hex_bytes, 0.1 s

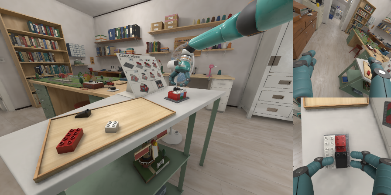R 185 128 590, -28 94 -19, -61 -2 79, 36, tips 0 -27 130, 12 26 130, -12 26 130. L -332 -177 -351, -66 37 65, 54 -37 76, 126, tips 0 75 145, 12 -74 147, -12 -74 147. Base. Head -45 19. Camera 203, 0 33 95, 100 0 0

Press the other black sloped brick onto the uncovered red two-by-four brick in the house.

89C80F80E7AB75B7F4B70800800800800800800800800800800800800800800800000800800800800800800800800800800800800800800
